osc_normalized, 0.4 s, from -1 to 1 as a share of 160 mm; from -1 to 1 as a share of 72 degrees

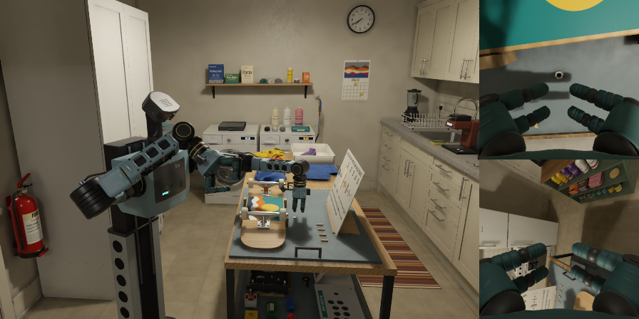R 540 -227 392, 79 0 -61, -57 -36 -74, 30, tips 19 -23 109, 19 23 109, -19 23 109, -19 -23 109. L 517 439 47, 0 0 -100, -26 97 0, 24, tips 19 20 109, 19 -20 109, -19 -20 109, -19 20 109. Base. Camera 1004 -1071 738, -45 85 -26, 88 47 -1

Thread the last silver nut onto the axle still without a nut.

[-0.002, 0.000, 0.001, 0.000, 0.000, 0.000, 0.46, 0.000, 0.000, 0.000, 0.000, 0.000, 0.000, 0.000, 0.000, 0.000, 0.000, 0.000, 0.000, -0.006, -0.006, -0.021, 0.000, 0.001, -0.014, 0.66, 0.000, -0.031, 0.000, 0.000, 0.031, -0.001, 0.000, 0.022, 0.005, 0.000, -0.025, -0.001, 0.000, 0.000, 0.000]
